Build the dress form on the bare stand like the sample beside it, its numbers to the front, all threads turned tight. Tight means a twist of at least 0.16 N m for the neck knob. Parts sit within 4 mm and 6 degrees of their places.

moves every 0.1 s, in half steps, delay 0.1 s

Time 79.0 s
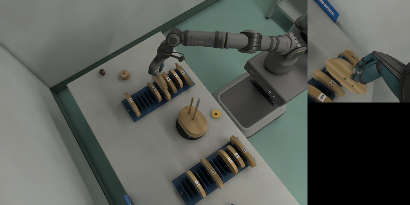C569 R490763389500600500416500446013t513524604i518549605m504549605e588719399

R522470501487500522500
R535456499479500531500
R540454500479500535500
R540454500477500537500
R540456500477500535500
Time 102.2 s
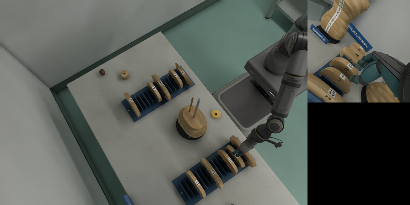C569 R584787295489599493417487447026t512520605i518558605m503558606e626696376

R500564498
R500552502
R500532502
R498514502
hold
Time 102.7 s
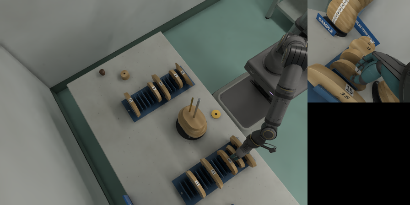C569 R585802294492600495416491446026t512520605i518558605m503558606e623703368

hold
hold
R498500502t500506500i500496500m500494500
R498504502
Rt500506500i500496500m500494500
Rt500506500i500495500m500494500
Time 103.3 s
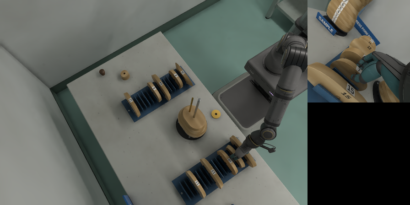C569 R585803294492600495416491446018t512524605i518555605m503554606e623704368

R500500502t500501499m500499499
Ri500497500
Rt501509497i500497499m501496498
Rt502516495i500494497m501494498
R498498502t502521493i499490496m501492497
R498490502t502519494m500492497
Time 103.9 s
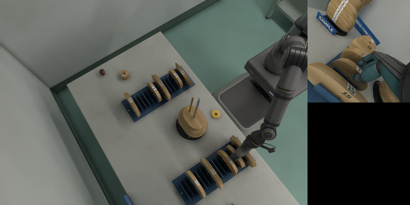C569 R585803294492600495416491446014t512526604i518552605m504552605e623704368

R498462502
R498428500
R498398502
R500380502
R497370504
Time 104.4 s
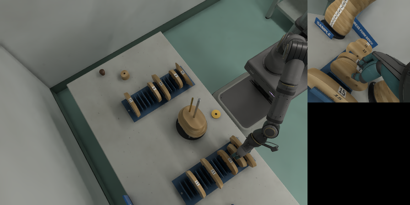C569 R585792294492600495416491446013t512527604i517553605m503552606e624699373

R497370504497500504500
R495384509490500515500
R494400515482500526500
R493420521479500535500
R491432523477500537500
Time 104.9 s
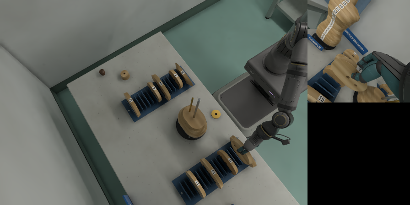C569 R584765295484598489417481447013t513527604i517553605m503552605e630689385

R491440523477500537500
R489440523477500537500
R489440523477500537500
R489442523476500539500
R486442524477500537500
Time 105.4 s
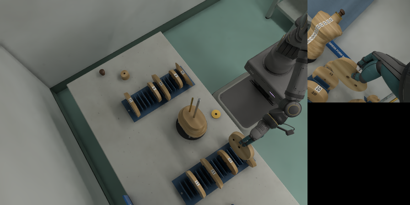C569 R581750300457586472428448454013t513527604i517553605m503552605e638685393

R482444526475500537500
R475444531475500537500t500518494
R471446534474500539500
R466448540476502539500
R460448543476502539500
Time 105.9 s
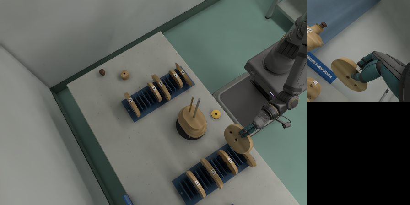C569 R576736306434562457448422467013t512527604i517553605m503552605e640683398

R453450550477500537500
R446452555477500537500
R439454562477500537500
R434458567477500537500
R426464578477500535500
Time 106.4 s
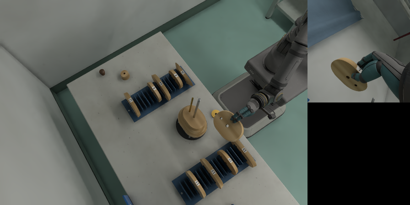C569 R565724317420531449474405483013t512527605i517552605m503552605e638683399

R421474588480500529500
R419488598485500522500
R423504598492500515500
R440520580495500509500
R458528557
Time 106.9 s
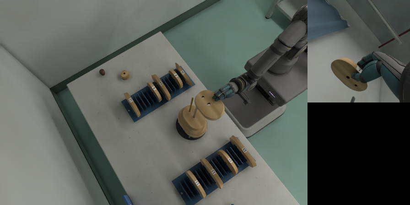C569 R547718337416506446495400497013t512527605i517552605m503552605e630685398

R478522529
hold
R495502503500502500500
hold
hold
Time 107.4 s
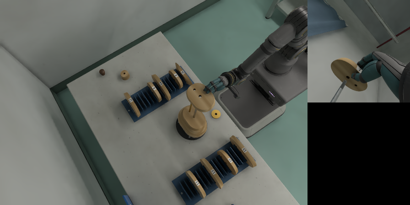C569 R542722344416504446497400498013t512527605i517552605m503552605e625687397

hold
R499508496501502506500
R497518493503502510500
R497520493503502507500
R498512498504500499500
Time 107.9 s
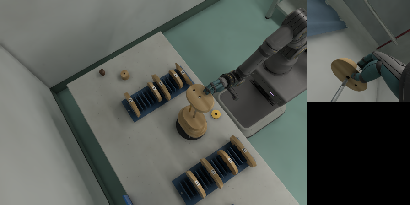C569 R542724344415501447501400497013t512527605i517552605m503552605e623688395

R502506502
R503504505
R503506505500500500500
R503506505497500504500
R502512502495500509500
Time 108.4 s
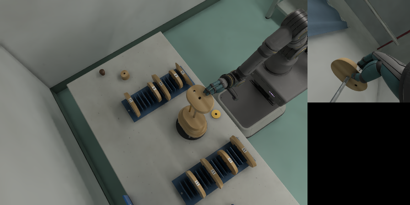C569 R542726344415503447499400495013t512527605i517552605m503552605e622688395

R500516502490500513500
R500514500492500511500
R500508500
R500502500
hold
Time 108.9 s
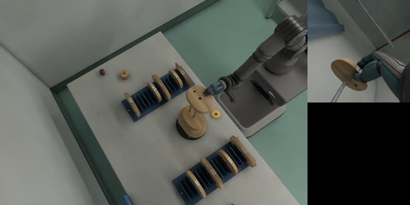C569 R542728344415495447506400500013t512527605i517552605m503552605e617692391

hold
R498514502500502498500
R498532502503502496500
R498552502500502498500
R500558500
R500552500498500502500
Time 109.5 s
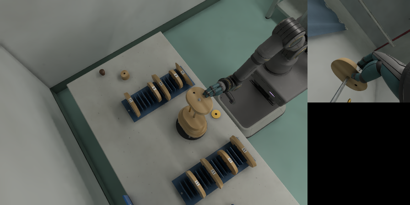C569 R542733344415496448505400499013t512527605i517552605m503552605e614694389

R500538500
R498524502
R498516502
R500516502
R500516500
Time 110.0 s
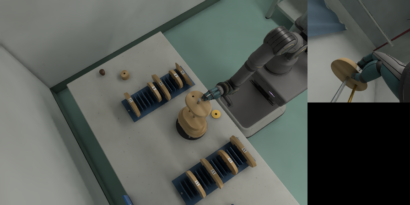C569 R542742344415495448506400500013t512527605i517552605m503552605e609700386

R500514500
hold
Rt500518494m500493498
hold
hold
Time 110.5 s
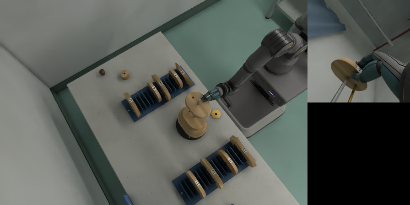C569 R542744344415495448506400500013t512527605i517552605m503552606e607702385

Rt500509497i500495498m501496498
R500500502t501500500i500499500m500500499
R500504502t501499500i500501500m500501500
R500512502500500498500t501499500i500502500m500502500
R498534500505500491500t500499500i500503500m500502500
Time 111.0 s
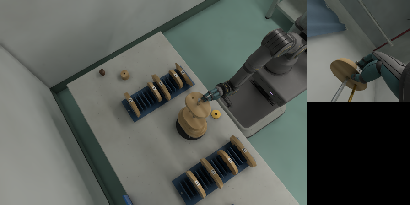C569 R542745344415495448506400500016t512525605i517553605m503553606e607702385

R498558500511500481500t500498500i500503500m500503500
R498582500514500474500t500495499i500504500m500504499
R500596502517498468500i500502500
R498600502517498466500t501497500
R500600502519498466500t501500500i501500500m501501500
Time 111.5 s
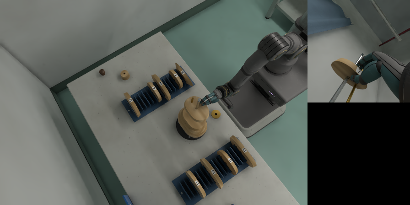C569 R542759344415511448491401492025t512520604i517557605m503558605e604706383

R502592502517500468500
R507578507516500472500
R520546519511500479500i500501500e503502494
R527518538508500487500
R509494566510500483500
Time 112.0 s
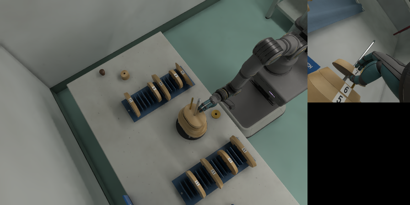C569 R544779345421537450469407480026t513520604i518558605m504558605e601710381

R481488590516500474500
R458486609521500467500
R452486612523500463500
R450488608524500461500
R450488598524500461500
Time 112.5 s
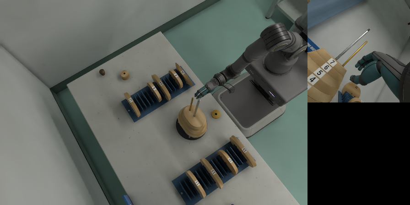C569 R540778365431558456452418469026t513520604i518558605m504558605e607699391

R447490587524500461500
R446492579526500461500
R447494571526502461500
R448496565526502461500
R449496561526500461500
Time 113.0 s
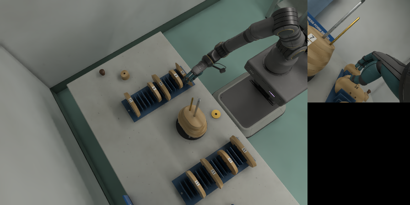C569 R529777386453583469430444455026t513520604i518558605m504558605e613691401

R447500559526500461500
R449512557526500461500
R453528550526502461500
R462558541523502463500
R472584528523502465500
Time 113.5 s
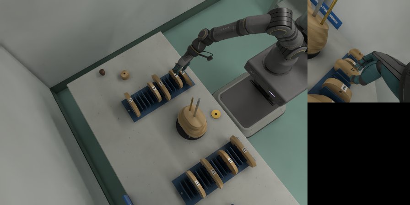C569 R518779400481597488418478447026t513520604i518558605m504558605e608695402

R484594516516500474500
R491586507510500483500
R497570504
R500556500502500498500
R500536500
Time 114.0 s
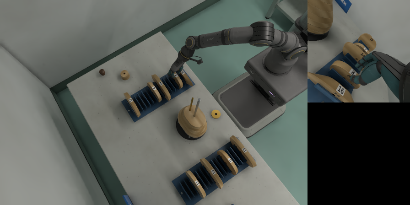C569 R515798404500600500416500446026t513520604i518558605m504558605e596707399

hold
hold
hold
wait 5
R502500498t500505500i500496500m500495500
hold
